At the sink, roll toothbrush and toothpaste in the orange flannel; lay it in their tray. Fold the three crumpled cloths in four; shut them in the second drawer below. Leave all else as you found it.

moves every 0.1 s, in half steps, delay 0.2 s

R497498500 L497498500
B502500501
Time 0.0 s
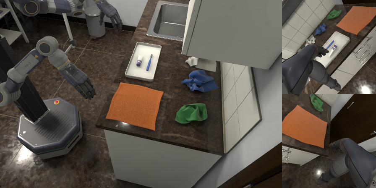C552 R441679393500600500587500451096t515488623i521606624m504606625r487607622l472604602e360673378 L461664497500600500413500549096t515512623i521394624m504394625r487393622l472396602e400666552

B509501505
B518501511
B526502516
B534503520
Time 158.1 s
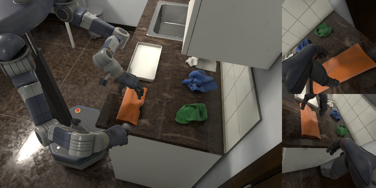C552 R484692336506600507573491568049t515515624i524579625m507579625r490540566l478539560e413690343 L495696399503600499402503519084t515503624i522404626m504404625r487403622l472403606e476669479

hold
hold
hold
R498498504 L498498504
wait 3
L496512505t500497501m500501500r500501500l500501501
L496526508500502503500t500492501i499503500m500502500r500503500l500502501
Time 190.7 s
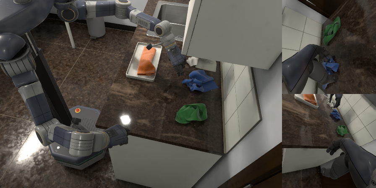C552 R484692336506600506573491568049t515515624i524579625m507579625r490540566l478539560e413690343 L559693442536593509468503595047t515485625i523422626m506424625r490460566l478461559e479649517

L510510487504516495500t500495500i500506500
L507506492502512496500t500495500
L503504498t500497499m500502499
Lt500492498i500504499m500504499r500500498l501500499
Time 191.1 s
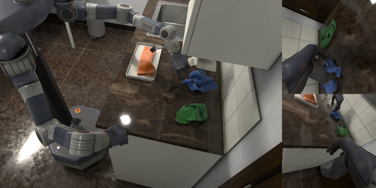C552 R484692336506600506573491568049t515515624i524579625m507579625r490540566l478539560e413690343 L563696438540591506482501598037t515481625i523428626m506429625r490460566l478461559e481651510

Lt500498500i501500500m501500500r500500499l500500501
Li500499500m500499501r500500501l500500501
Lr500500501
Lt500501500m500499500
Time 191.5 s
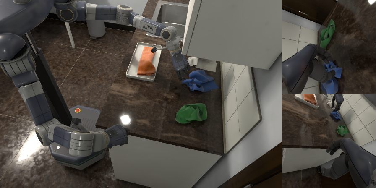C552 R484692336506600506573491568049t515515624i524579625m507579625r490540566l478539560e413690343 L564697437542591506486501599027t515474624i524432625m506432625r490460565l479461559e481652509

hold
L498496501
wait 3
L502510503
L508522504i500501500
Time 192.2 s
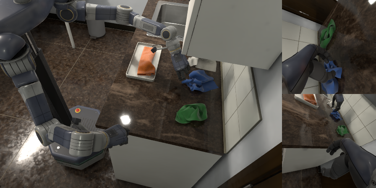C552 R484692336506600506573491568049t515515624i524579625m507579625r490540566l478539560e413690343 L564696437542591506486501599030t515475624i523430625m506431625r490460566l478461560e481651509

L514530505e503510478
L515534503e505508474
L515534503
L512530503t500499500i500501500
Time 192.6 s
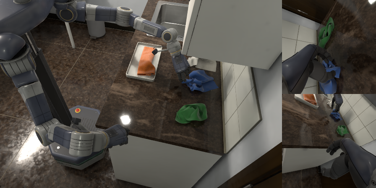C552 R484692336506600506573491568049t515515624i524579625m507579625r490540566l478539560e413690343 L566701438542591505486501599029t515475624i523431625m506431625r490460566l478461560e481653507

L508522504i501500500m500501500
L505518504i500501500
L504512502i501500500
L500508500i499500500
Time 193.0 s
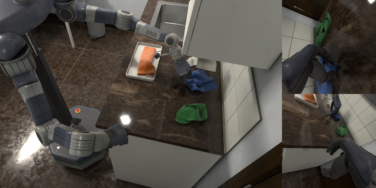C552 R484692336506600506573491568049t515515624i524579625m507579625r490540566l478539560e413690343 L569707438541591505486501599029t515475624i523432625m506431625r490460566l478461560e481656502

L498504501i500499500
hold
hold
hold
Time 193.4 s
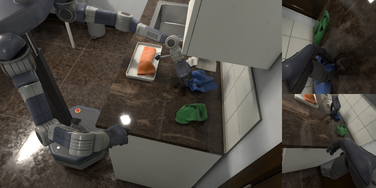C552 R484692336506600506573491568049t515515624i524579625m507579625r490540566l478539560e413690343 L570710438542591506486501599028t515475624i523432625m506432625r490460566l478461560e481657500

L498498501t500495499i500503499m500502499r500500499l501500499
L501498502t500497500i500504500m500503500r500500499l501500500
Lt500497500i500502500m500502500
Lt501492498i499504499m500504499r500500498l500500498
Lt500499500i500501500m500501500r500500501l500501500
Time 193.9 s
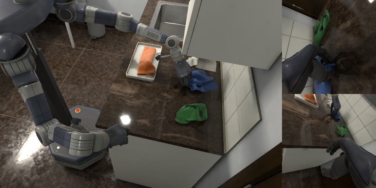C552 R484692336506600506573491568049t515515624i524579625m507579625r490540566l478539560e413690343 L571710438542591506485501599023t515471624i524434625m506434625r490460566l479461559e481656499

Lt500496499i500503499m500502499r500500499l500500499
L498498501t499502501i500501501m500501501r500500501l500500501
Lt499500500i500499500m500501500
Lt500494498i500502499m500503499r500499499l500500499
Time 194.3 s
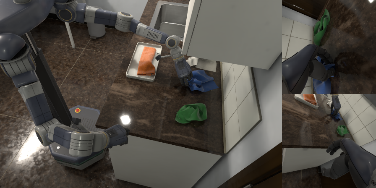C552 R484692336506600506573491568049t515515624i524579625m507579625r490540566l478539560e413690343 L571710438542591506485501599016t516468623i524437625m506436624r490460565l479461559e481656499

Lt500501500i500501500m499500500r500500501l500500501
Lt501495499i500503499m500502499r500500499l500500499
Lt501491498i499505499m500505499r500500497l501500498
Lt501487496i499506498m500506498r500500497
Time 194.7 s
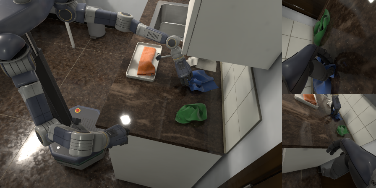C552 R484692336506600506573491568049t515515624i524579625m507579625r490540566l478539560e413690343 L571710438542591506486501599013t515466623i524438625m506438624r490460565l479461559e481656499

Li499505499r500500497l501499497
Lt500494498i500504499m500503499r500500497
Lm500503499l500500498
Lr500500497l500500498
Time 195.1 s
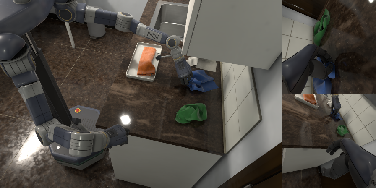C552 R484692336506600506573491568049t515515624i524579625m507579625r490540566l478539560e413690343 L571710438542591506486501599000t516456620i523443623m506443623r490460561l479460556e481656499

Lt501495498i499504499m500504499l500500498
Lr500499497l500499498
Ll500499498
hold
Lt501494498r499499499l500499499
Li500504499l500499499
Lr499499499
Lm499504499r500498499
Li499504499m499505499
Lt501493498
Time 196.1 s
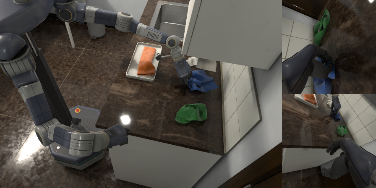C552 R484692336506600506573491568049t515515624i524579625m507579625r490540566l478539560e413690343 L571710438542591506486501599000t516456621i523445624m506444624r490457556l478458551e481656499

Li499504499
Li499505499m500505498
L497496502t501492497
L494490502
L490482503t501491497i499505498m500506497
L487476503
L484468502
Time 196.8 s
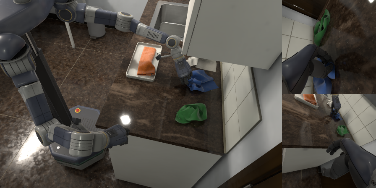C552 R484692336506600506573491568049t515515624i524579625m507579625r490540566l478539560e413690343 L571709438542591506485501599000t516456622i523446624m506445624r490457556l478458551e481656499

L482460499i499506498
L479452499
L473446498e503472523
L472440496t501491496e503468520
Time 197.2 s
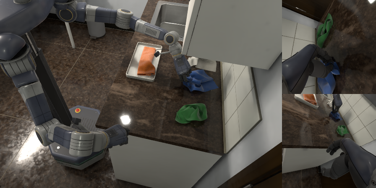C552 R484692336506600506573491568049t515515624i524579625m507579625r490540566l478539560e413690343 L568703438542591506485501599000t516455622i523445624m506444624r490457556l478458551e481654504

L472440496m500507497e502466519
L475448497e501472514
L480458497
L485472497
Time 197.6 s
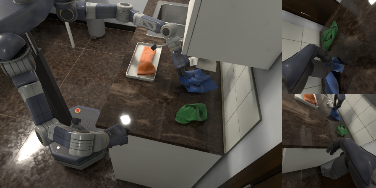C552 R484692336506600506573491568049t515515624i524579625m507579625r490540566l478539560e413690343 L563690437542591506486501599000t516456622i523446625m506445624r490457556l478458551e481647510

L493488500
hold
hold
hold
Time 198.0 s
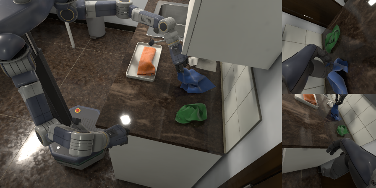C552 R484692336506600507573491568049t515515624i524579625m507579625r490540566l478539560e413690343 L560684436542591506485501599000t516456622i523446625m507445625r490457556l478458551e481644512

hold
hold
L492480499498498501500
L486462495494496502500
L481446492488494501500
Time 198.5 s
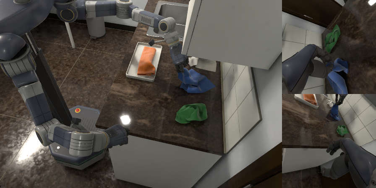C552 R484692336506600506573491568049t515515624i524579625m507579625r490540566l478539560e413690343 L560685436542591506485501599000t516456622i523446625m507445625r490457556l478458551e481644512

L476436488487492503500
L472428486484490502500e497474515
L471426485482490503500e495470516
L471428485482490503500
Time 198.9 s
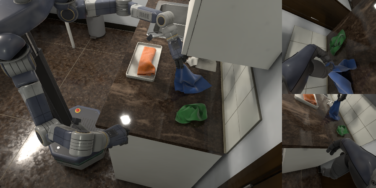C552 R484692336506600506573491568049t515515624i524579625m507579625r490540566l478539560e413690343 L556674434540592501481507598000t516456622i523446625m507445625r490457556l478458551e481641515

L468430484482490503500
L467436483481492502500
L467440483480492503500
L464440480478492501500e492486516
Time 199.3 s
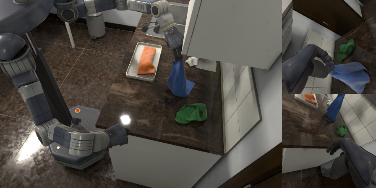C552 R484692336506600506573491568049t515515624i524579625m507579625r490540566l478539560e413690343 L550658430538592492473520594000t516456622i523446625m507445625r490457556l478458551e479635519

L460442478477492500500
L459444479476492501500
L459446479476492501500
L461452482477492500500
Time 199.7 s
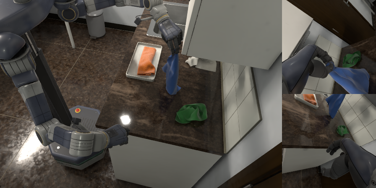C552 R484692336506600507573491568049t515515624i524579625m507579625r490540566l478539560e413690343 L542645425538590479467534588000t516456622i523446625m507445625r490457556l478458551e478632522

L459456483479492499500e493490513
L458460484479494499500e491486514
L457462487480494497500e491490514
L453464488479494496500
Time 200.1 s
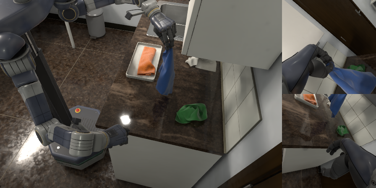C552 R484692336506600506573491568049t515515624i524579625m507579625r490540566l478539560e413690343 L534634420540585466462549578000t516456622i523446625m507445625r490457556l478458551e476630526

L452464489478494494500
L454468490478494494500
L456470491479494496500
L458474492482494496500
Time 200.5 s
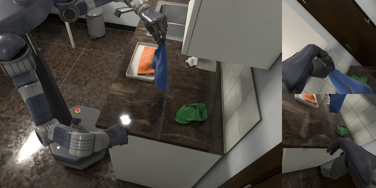C552 R484692336506600506573491568049t515515624i524579625m507579625r490540566l478539560e413690343 L526627416544579456460561569000t516456622i523446625m507445625r490457556l478458551e474629529

L464478492485496497500
L474484495489496496500
L483490498493498498500
hold
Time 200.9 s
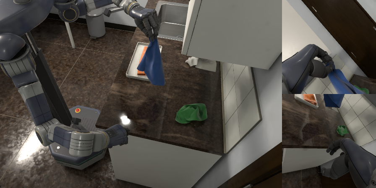C552 R484692336506600506573491568049t515515624i524579625m507579625r490540566l478539560e413690343 L516619414549569447460572556000t516456622i523446624m507445625r490457556l478458551e474633529

L496498501
hold
hold
hold
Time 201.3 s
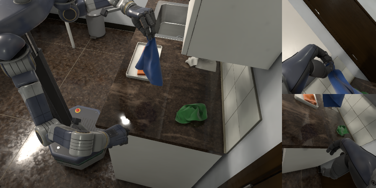C552 R484692336506600506573491568049t515515624i524579625m507579625r490540566l478539560e413690343 L514618413550567445460574554000t516456622i523446624m507445625r490457556l478458551e475635528

hold
hold
hold
hold
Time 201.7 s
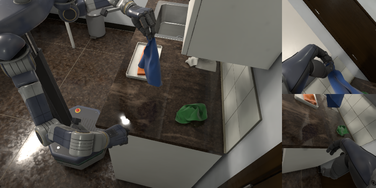C552 R484692336506600506573491568049t515515624i524579625m507579625r490540566l478539560e413690343 L514618413550567445460574554000t516456622i523446624m507445625r490457556l478458551e475635528

hold
hold
hold
hold
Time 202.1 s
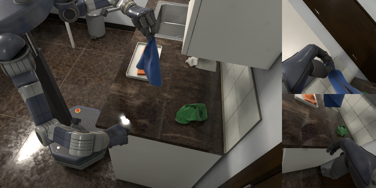C552 R484692336506600506573491568049t515515624i524579625m507579625r490540566l478539560e413690343 L514618413550567445460574554000t516456622i523446624m507445625r490457556l478458551e475635528

hold
hold
hold
hold
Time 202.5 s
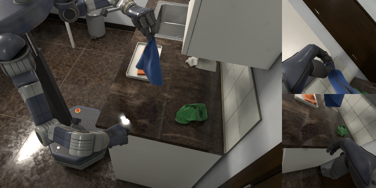C552 R484692336506600506573491568049t515515624i524579625m507579625r490540566l478539560e413690343 L514618413550567445460574554000t516456622i523446624m507445625r490457556l478458551e475635528

hold
hold
hold
hold
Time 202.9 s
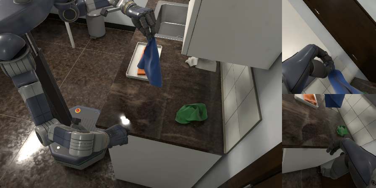C552 R484692336506600506573491568049t515515624i524579625m507579625r490540566l478539560e413690343 L514618413550567445460574554000t516456622i523446624m507445625r490457556l478458551e475635528

hold
hold
hold
hold
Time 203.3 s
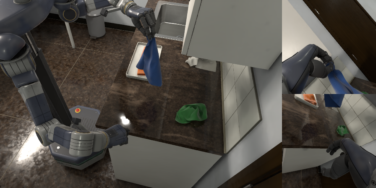C552 R484692336506600506573491568049t515515624i524579625m507579625r490540566l478539560e413690343 L514618413550567445460574554000t516456622i523446624m507445625r490457556l478458551e475635528

hold
hold
hold
hold
hold
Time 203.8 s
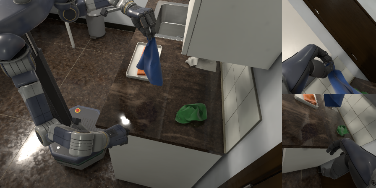C552 R484692336506600506573491568049t515515624i524579625m507579625r490540566l478539560e413690343 L514618413550567445460574554000t516456622i523446624m507445625r490457556l478458551e475635528

hold
hold
hold
hold
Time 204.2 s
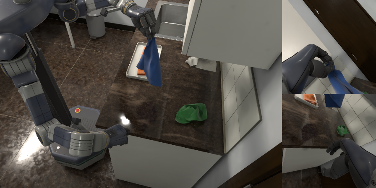C552 R484692336506600506573491568049t515515624i524579625m507579625r490540566l478539560e413690343 L514618413550567445460574554000t516456622i523446624m507445625r490457556l478458551e475635528

hold
R500494510506504501500i500499500e496496495
R502486519512512506500t500501500m500499500e493494490
R504480525519518508500e499496496
R506478531523522510500
R506480531522520509500i500499500
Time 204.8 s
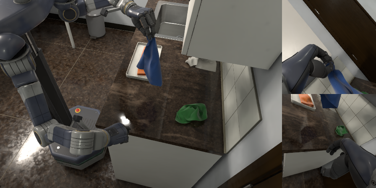C552 R485690339504599512577489562048t515515624i524579625m507578625r490540566l478539560e412690342 L514618413550567445460574554000t516456622i523446624m507445625r490457556l478458551e475635528

R505484526519518508500t500501500
R504486522518516507500
R504486522518514507500m500499500
R503484523516516508500i500499500
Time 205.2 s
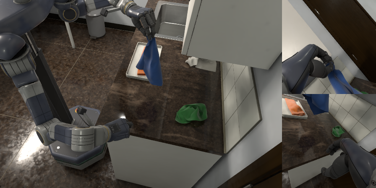C552 R486686345500596528587486548047t515516624i524578625m507578625r490540566l478539560e414690344 L514618413550567445460574554000t516456622i523446624m507445625r490457556l478458551e475635528

R504482525516518508500i500499500
R504484525518516507500t500501500
R502484526518516507500m500499500
R502484526518516507500
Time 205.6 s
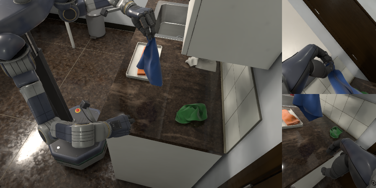C552 R487683351499592540593486535046t515516624i524577625m507577625r490540566l478539560e415691346 L514618413550567445460574554000t516456622i523446624m507445625r490457556l478458551e475635528

R504484525519516508500
R503484523519518508500i500499500
R503484523518518507500i500499500
R503486523516516508500t500501500
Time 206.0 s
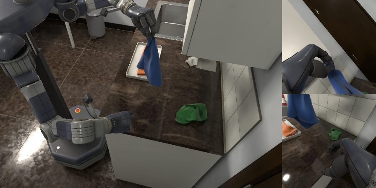C552 R489679357500585553597487521045t515517624i524577625m507576625r490540566l478539560e416693348 L514618413550567445460574554000t516456622i523446624m507445625r490457556l478458551e475635528

R503486523516514508500m500499500
R503486523515514506500
R503486523516516505500
R502484526519518508500t500505500i500497500m500498500r500500499l501500499
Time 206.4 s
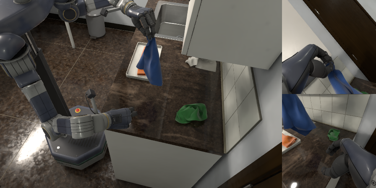C552 R490676362502577563599491507043t516517624i524576625m507576625r490540566l478539560e416695351 L514618413550567445460574554000t516456622i523446624m507445625r490457556l478458551e475635528

R503482530523520510500t499502500i500498500m500499500r501500500l501500500
R502484526519518508500t500505500i500498500m500497500r500500499l500500499
R500488520514512505500t500499500i500501500m499500500r500500501l500501500
R500494510507506502500i500501500m500501500
